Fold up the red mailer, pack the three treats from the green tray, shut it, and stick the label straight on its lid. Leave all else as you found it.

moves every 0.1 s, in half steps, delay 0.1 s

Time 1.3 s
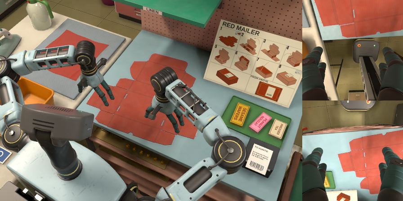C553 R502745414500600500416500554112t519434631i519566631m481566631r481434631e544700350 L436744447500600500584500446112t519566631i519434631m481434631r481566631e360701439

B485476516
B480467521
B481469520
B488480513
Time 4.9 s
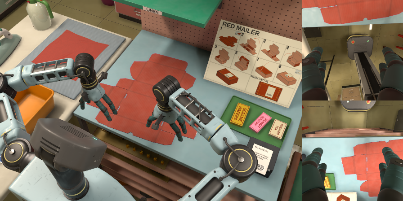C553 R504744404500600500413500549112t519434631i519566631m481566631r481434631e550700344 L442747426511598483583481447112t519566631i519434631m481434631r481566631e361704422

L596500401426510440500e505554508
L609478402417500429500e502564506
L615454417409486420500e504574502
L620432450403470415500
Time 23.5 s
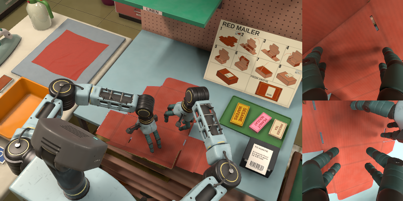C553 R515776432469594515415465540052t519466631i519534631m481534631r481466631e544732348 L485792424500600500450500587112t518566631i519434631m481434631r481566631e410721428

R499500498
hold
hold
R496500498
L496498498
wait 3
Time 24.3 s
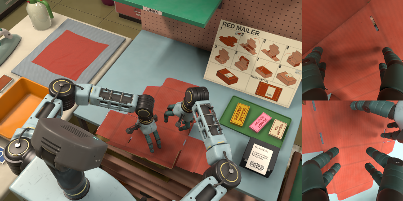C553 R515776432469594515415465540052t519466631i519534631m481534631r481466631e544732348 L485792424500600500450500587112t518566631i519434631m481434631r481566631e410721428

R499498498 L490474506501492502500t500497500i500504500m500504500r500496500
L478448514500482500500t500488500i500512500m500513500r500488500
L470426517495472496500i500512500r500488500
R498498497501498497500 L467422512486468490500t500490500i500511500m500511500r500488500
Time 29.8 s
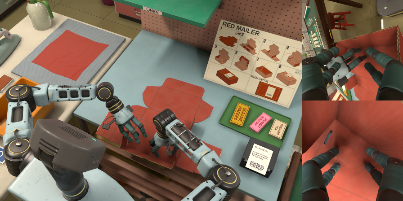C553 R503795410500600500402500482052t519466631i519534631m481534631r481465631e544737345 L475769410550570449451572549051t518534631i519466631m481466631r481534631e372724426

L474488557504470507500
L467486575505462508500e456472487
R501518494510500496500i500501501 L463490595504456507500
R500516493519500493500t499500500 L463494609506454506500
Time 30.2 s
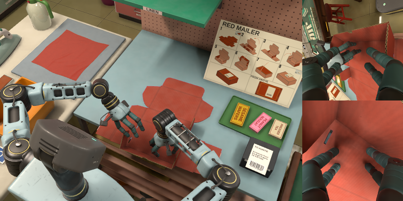C553 R503795409501600500402501482052t519466631i519534631m481534631r481466631e545737345 L471767419556573460440569542051t518534631i519466631m481466631r481534631e366721424

R499514491529500486500 L463500621502458503500
R498512489535500485500 L465506627503462501500
R499512491535500485500 L466516633500466500500
R500510493532500487500t500501500 L469524634501470497500
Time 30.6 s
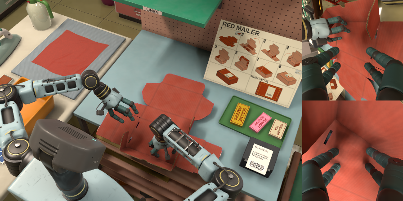C553 R503795409508598515402511483052t518466631i519534631m481535631r481466631e548737341 L465767439562574475431567528051t518534631i519466631m481466631r481534631e361720423

R501512494m500500501 L473532633500472496500
R501512497512500497500t500501500m500499500 L480544629500474496500e524516508
L493562616500474493500e536524512
Rt501501500 L506582596500476493500
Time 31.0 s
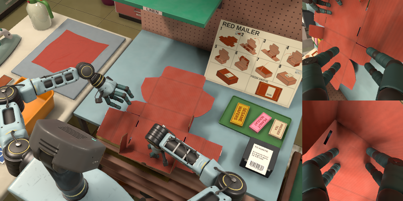C553 R502795408513596526403517485052t518466631i519534631m481535631r481466631e549737339 L461772461567572484429569516051t518534631i519466631m481466631r481534631e365723424

Ri500502502 L516592563500482493500
Rt501501501 L523588533500488493500
L537562502
R504514500501500502500 L550532485
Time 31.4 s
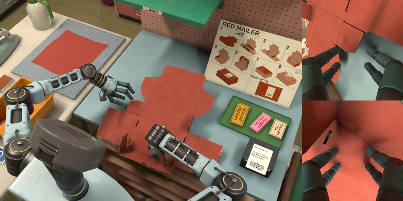C553 R502794408513596526403517484052t519465631i519533631m481534631r481466631e549737339 L463786472571569490431572509051t518534631i519466631m481466631r481534631e372730425

R506516501493500504500t500502500i500503501 L565508475
R508518505484502508500 L571490474502498503500e536490512
R509520506473502513500 L578466474502498511500
R509522506467502516500 L583448473504500517500
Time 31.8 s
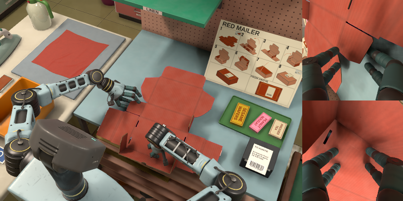C553 R502795408511597521402514483052t519465631i519533632m481534631r481466631e548737341 L473787468571569491431572508051t518534631i519466631m481466631r481534631e377729427

R506522506469502518500t500502501 L590452466504500521500
R505522504472500515500 L597470459503500524500
R504522502i500503501 L600500456503500524500e600472512
R503520501492500505500i500503500 L595528456503500524500
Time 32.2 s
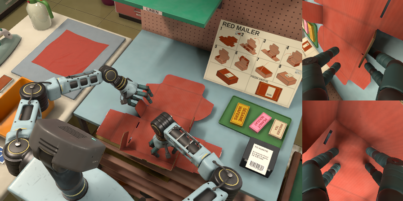C553 R503795409502600503402502482052t519466631i519534631m481534631r481466631e545737345 L487781463563577492423563510053t518536631i519466631m481466631r481534631e390724430

Rm500499500 L577550465502500522500
L558560475502500518500t500498500
L534548486502498511500t500498501
Rt500502500 L515526493
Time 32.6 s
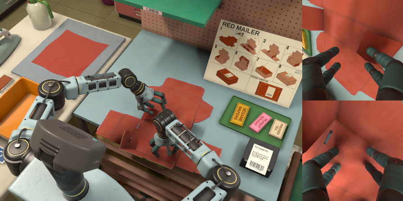C553 R503795409501600500402501482052t519466631i519534631m481535631r481466631e544737345 L499789458553584493416554510051t518534631i519466631m481466631r481534631e404724429

L502494496
R502516499i500503501 L502472496500500500500
R497494507500502500500 L498442497
R490470518502506499500 L492420498t501501500
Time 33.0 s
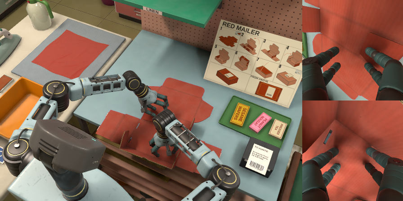C553 R503795409500600500402500482052t519466631i519534631m481535631r481466631e544737345 L500788457552585493415552510050t518533632i519466631m481466631r481534631e404723429

R481456541507518500500m500498500 L490416499t501501500
R474450557512530500500t500499500i500499500 L491426496e486462504
R475464561515540498500t500498500m500500501 L492450495t500501499
R480476558517544496500i500498500m500501500
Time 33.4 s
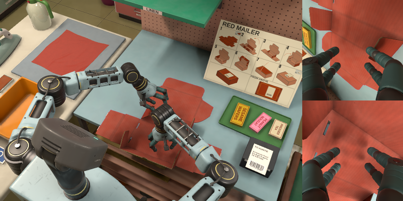C553 R500790416501600503400501492052t519467631i519536632m481534631r481466631e540734351 L499775457552585493415552510051t519534632i519466631m481466631r481534631e400716430

R487488551518546498500
R490492547518546498500
R492496543518548498500
R492498540518546498500
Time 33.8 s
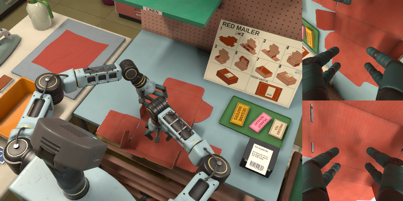C553 R498787425504599512402502518052t519466631i519535632m481534631r481466631e536734354 L498773457552585493415552510052t519534631i519466631m481466631r481534631e400716430

R495498534515540498500
R497498528513532499500e484496515
R496498517509520499500
hold
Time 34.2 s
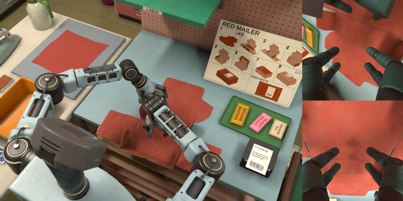C553 R497787431509598518408501539052t519466631i519535632m481535631r481466631e533734357 L498773457552585493415552510052t519534631i519466631m481466631r481534631e400716430

R500500500
hold
hold
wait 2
R502498496 L498498497
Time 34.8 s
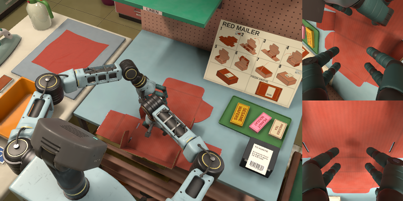C553 R497787432509598519409501542052t519466631i519535632m481535631r481466631e533734357 L498773457552585493416552510052t519534631i519466631m481466631r481534631e400716430

hold
hold
R501498497500502500500
hold
hold
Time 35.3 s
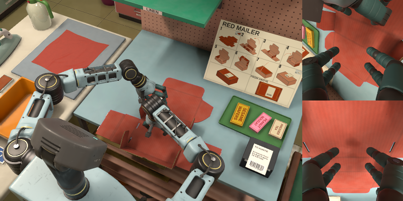C553 R497787432509598519409500542052t519466631i519535632m481535631r481466631e533734357 L498773457552585493416552510052t519534631i519466631m481466631r481534631e400716430

hold
Rt500498500i500501500m500501500r500498500
Rt500490502i500509502m500509502r500491502
Rt500482502i500520502m500520502r500479502
Rt500476500i500526500m500527500r500476501
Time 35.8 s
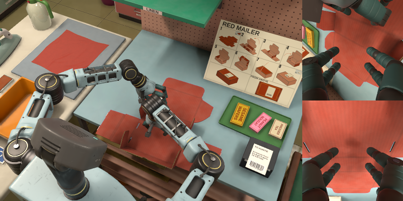C553 R497787432510598519409501542062t519460633i519539633m481539632r481461632e533734357 L498773457552585493416552510052t519534631i519466631m481466631r481534631e400716430

Rt500478498i500524498m500524498r500476498
Rt500485498
hold
hold
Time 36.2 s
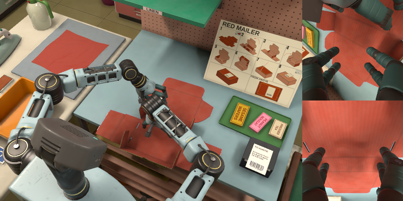C553 R497787432510598519409501542112t519435631i519564632m481564631r481436631e533734357 L498773457552585493416552510052t519534631i519466631m481466631r481534631e400716430

hold
R499502498t500512500i500489500m500488500r500512500 L497498502507502503500t500488500i500512500m500512500r500488500
L492496510514506508500
R499504498t500510499i500490499m500488500r500512500 L487496517525510513500t500488500i500512500m500512500r500488500
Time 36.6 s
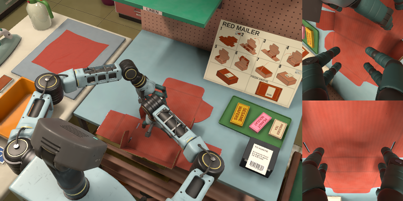C553 R497787432510598519409501542099t519443632i519558632m481558632r481443631e533734357 L498773458551586495415551513036t519526631i519473631m481473631r481527631e400715430

R501504497t500510499i500491499m500489499r500511499 L482496523531514516500t500498500i500504499m500504499r500496499
R501506497t500504500i500491500m500496500r500504500 L481496526537516517500t500490497i500516495m500515495r500484495
R501506497t500505500i500496500m500496500r500505500 L479494527538516519500t500498499i500504499m500504499r500496499
R499508498t500504500i500496500m500497500r500503500 L478494526539516520500t500490497i500515495m500515495r500484495
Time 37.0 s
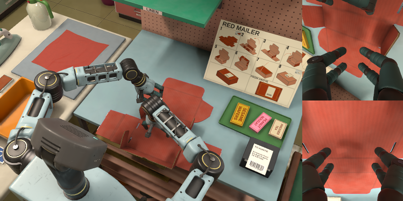C553 R497788432510598519409501542082t519451631i519549631m481550631r481451631e533735357 L495773463543590508413540528016t519517629i519485629m481485629r481515629e400712430

R499508498t500504500i500496500m500494500r500506500 L477494524539516520500t500501502i500497502m500497502r500503502
R499508498t500512500i500482500m500481500r500519500 L477496524539516520500t500495499i500508498m500508498r500492498e508470497
R501508497t500504500i500495500m500494500r500506500 L476498522539516520500t500504502i500494503m500494503r500506503e503476498
R501508497t500498500i500502500m500503500r500496500 L477496519539516520500i500494502m500495502r500506502e503478498
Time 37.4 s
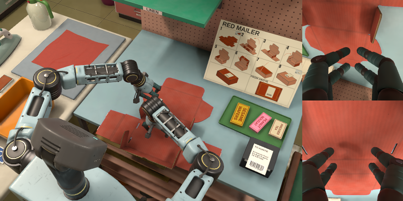C553 R497790432509598519409501542062t519460631i519539632m481537631r481463631e533735357 L491772467534591524412522543009t519515629i519489629m481489628r481511629e400708430

R501508497 L477498517538516519500t500503502e501478497
R499508498 L477504512534514516500e502486499
R499506498 L481514507529512515500m500498501
R499504498r500499500 L483534496518508510500
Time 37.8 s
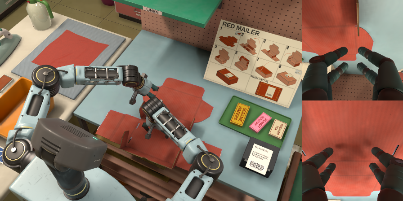C553 R497791432509598519409501542074t519455631i519545632m481545631r481454631e533736357 L487773470528588539415504553019t519518631i519482631m481483631r481518631e400705430

R501506497 L489552486
R501512497 L492562479
R501520497 L493562478
R499526498 L496544483
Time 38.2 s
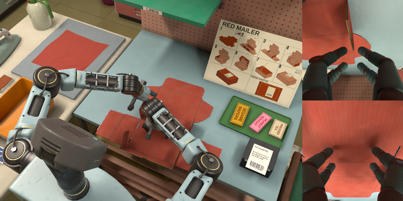C553 R497793432510598519409501542075t519454631i519545632m481545631r481454631e532737356 L485782468527587542416500555019t519518631i519482631m481482631r481518631e400708430

R499528498
R499520498
R501520497498500501500i500502500
hold
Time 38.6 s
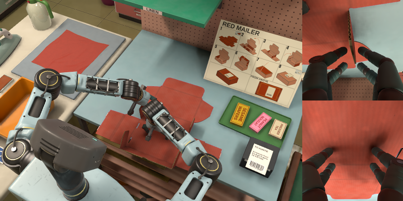C553 R497794432509598519410500543074t518454631i519545631m481545631r481454631e532737356 L485785467527587542416500555019t519518631i519482631m481482631r481518631e400710430

hold
hold
Ri500503500
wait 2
Ri500504501 L501498502
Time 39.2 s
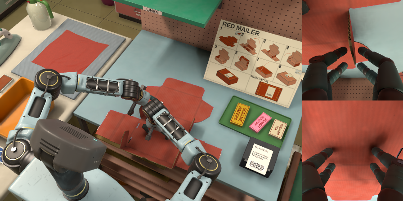C553 R497794432508598518410500543074t518454631i519545631m481545631r481454631e532737357 L485785467527587542416500555019t519518631i519482631m481482631r481518631e400710430

Rt500499501
hold
L501500502
Rt501499501
Ri500505501
Ri500505501
Ri500506500 Lt500494500i500504501m500505500r500496501
hold
Lt500494500i500505500m500505500r500495500
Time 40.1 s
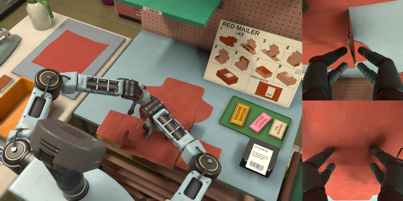C553 R497794432508598518409500542074t519454632i519545632m481545631r481454631e532737357 L485785467527587542416500555015t519515631i519483631m481484631r481516631e400710430

Ri500506500 Lt500494500i500506500m500505500r500494500
Rt500499500i500507500 Lt500494500i500506500m500505500r500494500
Lt499494500i500505500m500505500r500494500
Li500506500m500505500r500494500
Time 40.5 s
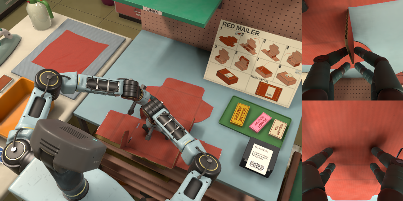C553 R497794432508598518409500542074t519454631i519545631m481545631r481454631e532737357 L485785467527587542416500555002t519508632i519490631m481489631r481510632e400710430

Lt500499500i500501500m500505500r500495500
Ri500508499 Lt500494497i500508496m500506497r500493497
Lt500486493i500519490m500517491r500483490
Rt501498500 Lt500480488i500529482m500526483r500473482
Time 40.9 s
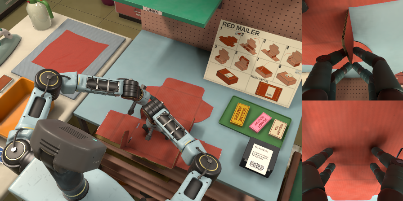C553 R497794432508598518410500543075t518454631i519546631m481545631r481454631e532737357 L485785467527587542416500555000t519506632i519491632m481493631r481506631e400710430

Lt500479487i500531480m500528481r500472480
hold
Lr500473481
Lt500481489
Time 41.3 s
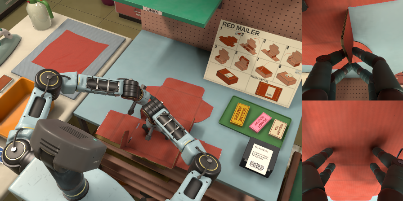C553 R497795432509598518409500542076t519454631i519547631m481545631r481454631e532737357 L485785468527587542416500555000t519504630i519491631m481494630r481504630e400710430

Ri500506500
hold
L499500498
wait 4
Ri500505501 L496492490502502499500
L492478477505504497500
L485468462508506495500i500532479e469472500
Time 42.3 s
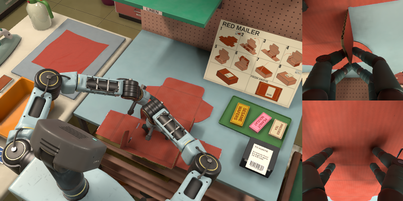C553 R497795432508598518409500542076t519454631i519546631m481545631r481454631e532737357 L485784467528586542416500555000t519504630i519491631m481494630r481504630e399709430

L481464448510508494500e460470500
L476468440512510492500
L474474433512512492500
L472484430511514491500
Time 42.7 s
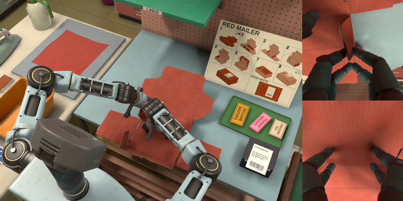C553 R497794432508598518409500542076t519454631i519546631m481545631r481454631e532737356 L482779460533582547419499558000t519504630i519492631m481494630r481504630e392705430

Ri500505500 L471494428511516491500
Rt500498501 L470506427511518491500
L469516429511518491500
L474524436510516489500
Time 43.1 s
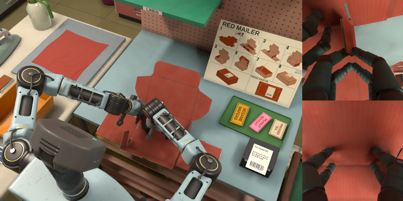C553 R497794432508598518409500542076t519454631i519546631m481545631r481454631e532737357 L477778450541576550424499565000t519504630i519491631m481494630r481504630e384706430

L479530449506514491500
L488526463503510493500
L493518478
hold
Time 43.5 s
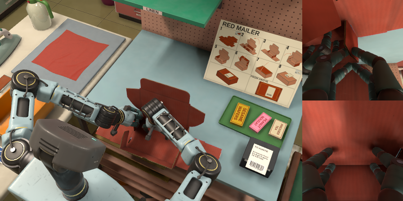C553 R497794432508598518409500542076t518454631i519546631m481545631r481454631e532737357 L474781442549572550429499570000t519504630i519491632m481494630r481504630e380710429

hold
Rt501498500
hold
R502514496t501503498i500499496m500496496r500504496
R503492493t500511488i500488485m500487485r500513485
R506462487t500515484i500484484m500484482r500516482
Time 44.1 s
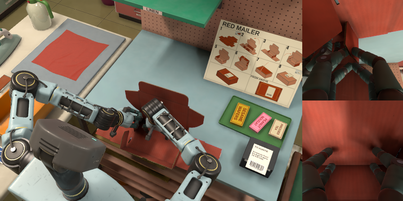C553 R497795432508598518409500542076t519454630i519546629m481543630r481456630e532737356 L474781442549571550429500570000t519504630i519491632m481494630r481504630e379710429

R514420474t500516484i500484484m500487484r500514484 Lt500483490i500533477
R528394458t500510489i500489489m500491489r500509489
R546400438t500509493i500491492m500492493r500508493
R559420417t500508496i500492496m500492496r500508496e574470441
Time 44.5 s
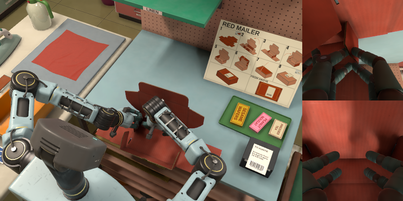C553 R500783428509598519409500542038t519473612i519527612m481527612r481473612e539733353 L474782442549572549429500571000t519504630i519491632m481494630r481504630e379710429

R565450397t500503499i500498499m500498499r500502499e580480421
R565472383t500506496i500491495m500491495r500509495
R563490375t500504500i500496500m500496500r500504500
R559506380t500505498i500493497m500493497r500507497
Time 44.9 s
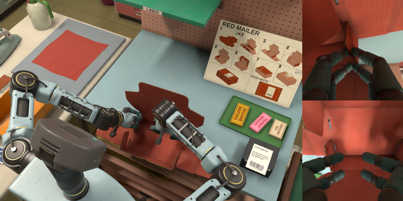C553 R510775412509598520409499542023t519480608i519520608m481520608r481480608e552731338 L474782442549572549429500571000t519504630i519491632m481494630r481504630e379710429

R543546411t500499501i500501501m500501501r500499501
R529588448t500500501i500500501m500501501r500499501
R515612479
R508608497 Lt500483492
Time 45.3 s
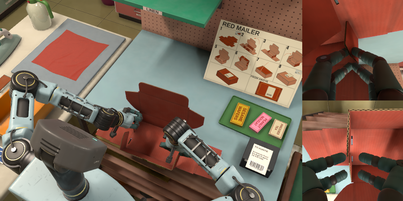C553 R517783399508598519409499542020t519482609i519518608m481518608r481482608e557734326 L474782441549572549429500571000t519504630i519491632m481494630r481504630e379710429

R510584512
R515558528
R521536544
R524524549498500501500
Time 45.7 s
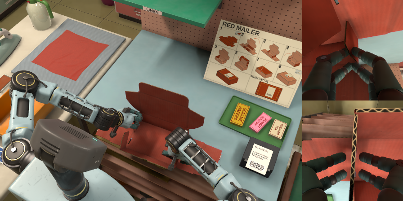C553 R519796401508598518409500542019t519482609i519518609m481518609r481482609e555739327 L474781441549572549429500571000t519504630i519491632m481494630r481504630e379710429

R517510539489500505500
R510498522478500510500 Li499534476
R504484510468500513500
R500476504463500516500
